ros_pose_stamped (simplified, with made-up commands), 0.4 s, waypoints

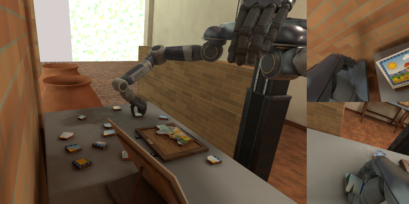R 417 -360 17, -3 -31 -95, -100 8 0, 22, tips 15 20 124, 15 71 125, 6 44 71, -10 40 63, -21 39 57. L 402 410 443, 0 0 -100, -87 -50 0, 96, tips 15 12 123, 21 -106 124, 4 -106 125, -13 -107 122, -28 -104 102. Base. Camera 696 745 475, -30 -90 -32, -95 30 6
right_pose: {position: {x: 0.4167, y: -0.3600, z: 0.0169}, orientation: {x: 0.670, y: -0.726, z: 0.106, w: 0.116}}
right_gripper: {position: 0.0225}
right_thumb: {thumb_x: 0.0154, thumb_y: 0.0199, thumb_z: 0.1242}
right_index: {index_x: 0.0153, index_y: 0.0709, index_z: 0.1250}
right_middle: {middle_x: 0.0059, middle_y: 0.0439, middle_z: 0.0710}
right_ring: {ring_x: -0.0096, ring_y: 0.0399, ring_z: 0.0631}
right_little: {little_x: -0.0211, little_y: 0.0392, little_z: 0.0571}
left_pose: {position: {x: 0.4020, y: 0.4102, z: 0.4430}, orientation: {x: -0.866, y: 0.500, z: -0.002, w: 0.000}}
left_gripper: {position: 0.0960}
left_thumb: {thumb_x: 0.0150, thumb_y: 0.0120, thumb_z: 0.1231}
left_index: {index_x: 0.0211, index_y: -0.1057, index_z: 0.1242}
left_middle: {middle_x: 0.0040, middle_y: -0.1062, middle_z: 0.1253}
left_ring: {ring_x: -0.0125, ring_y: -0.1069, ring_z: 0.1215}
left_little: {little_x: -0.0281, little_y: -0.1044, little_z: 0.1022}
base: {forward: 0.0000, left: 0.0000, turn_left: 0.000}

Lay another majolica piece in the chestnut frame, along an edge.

right_pose: {position: {x: 0.4158, y: -0.3465, z: 0.0444}, orientation: {x: 0.603, y: -0.782, z: 0.098, w: 0.123}}
right_gripper: {position: 0.0079}
right_thumb: {thumb_x: 0.0163, thumb_y: 0.0352, thumb_z: 0.1215}
right_index: {index_x: 0.0171, index_y: 0.0556, index_z: 0.1223}
right_middle: {middle_x: 0.0059, middle_y: 0.0440, middle_z: 0.0671}
right_ring: {ring_x: -0.0095, ring_y: 0.0399, ring_z: 0.0595}
right_little: {little_x: -0.0206, little_y: 0.0392, little_z: 0.0538}
left_pose: {position: {x: 0.4019, y: 0.4102, z: 0.4431}, orientation: {x: -0.866, y: 0.500, z: -0.002, w: 0.000}}
base: {forward: -0.0001, left: -0.0002, turn_left: 0.000}
